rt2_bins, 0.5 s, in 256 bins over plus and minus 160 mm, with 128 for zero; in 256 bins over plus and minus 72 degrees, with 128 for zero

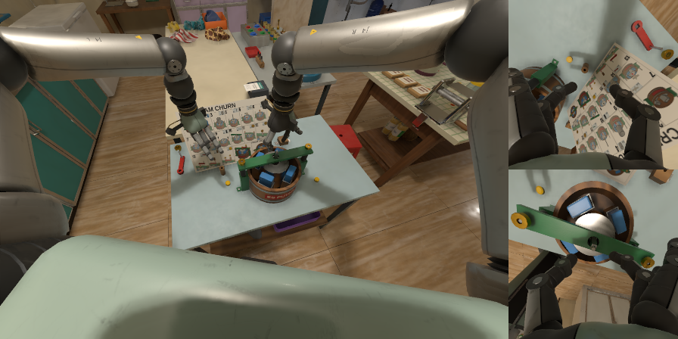R 562 -11 274, 1 0 -100, 76 -65 1, 49, tips 0 -34 145, 23 102 129, 0 32 147, -23 99 133. L 553 286 242, -1 0 -100, 59 81 -1, 50, tips 0 35 145, 23 -101 131, 0 -33 146, -23 -101 131. Base. Camera 127 12 736, 55 8 -83, 14 -99 0

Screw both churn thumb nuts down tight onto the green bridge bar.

0 166 48 123 128 128 141 154 128 128 128 128 128 128 128 128 128 128 128 128 122 107 129 128 128 164 154 128 128 128 128 128 128 128 128 128 128 128 128 128 128 128
